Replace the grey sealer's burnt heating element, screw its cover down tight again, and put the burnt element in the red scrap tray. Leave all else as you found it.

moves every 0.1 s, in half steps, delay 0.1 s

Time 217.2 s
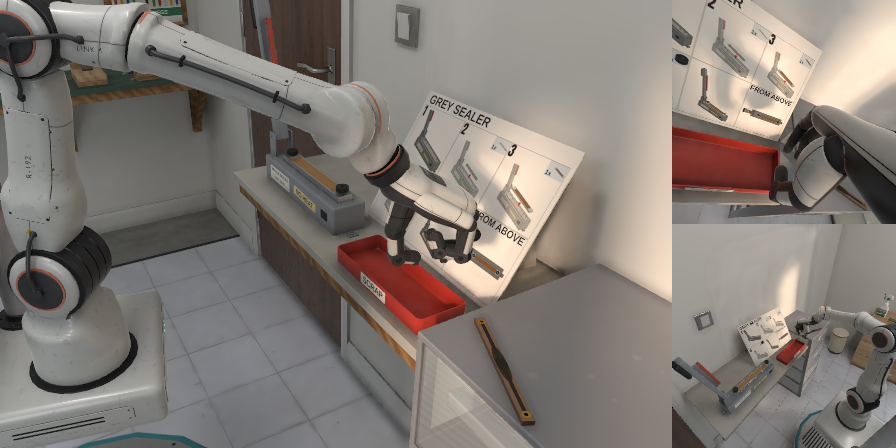C528 R536620441499600505599500515013t524542655i524591657m509562605r486557594l470556584e405531439

R535500405500506500500t500501500i500499500m500501500r499500500l500500501
R537500406500506500500t500503499i500498499m500500499r500500499l501500500
R536500408t500501500i500501500m500500501r500500501l500500501
R533500411498504498500i500501500
R530506416498506498500
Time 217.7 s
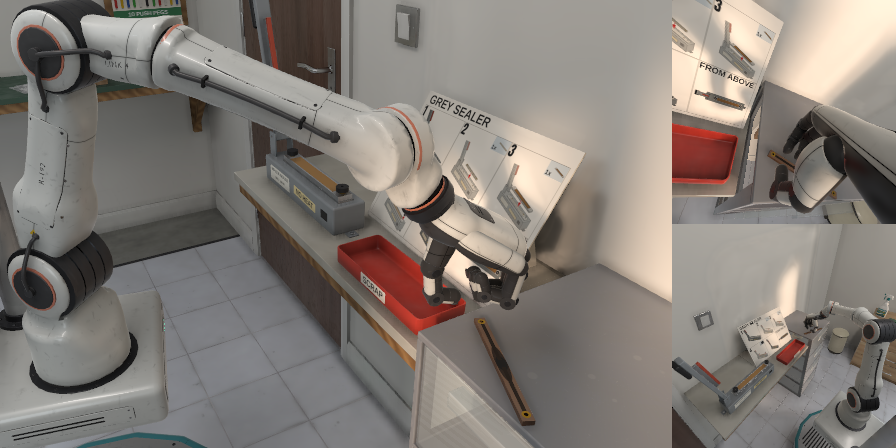C528 R546621415499600506599501512011t524543654i525589656m509562605r486557594l470556584e419534432

R525516432
R519528451498504500500
R509530475
R499524494
R496512501498502498500
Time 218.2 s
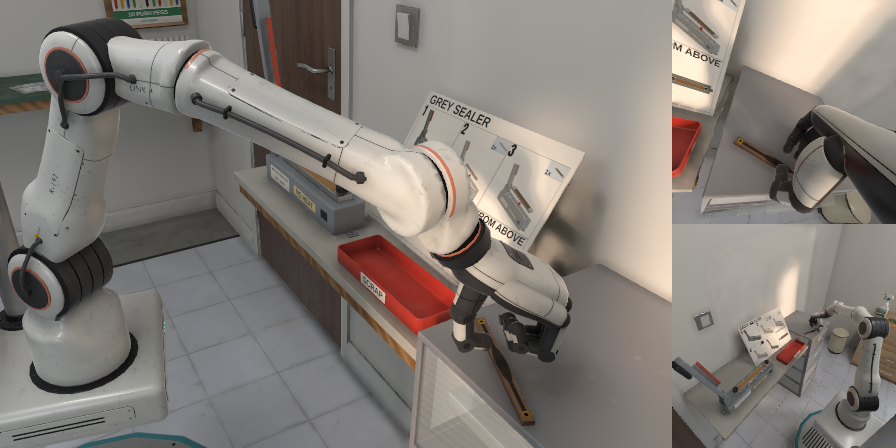C528 R552626398499600506600501509011t524543654i525590656m509562605r486557594l469556585e428539426

R498502502
hold
R498498502500500500500
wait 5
R498498502
hold
hold
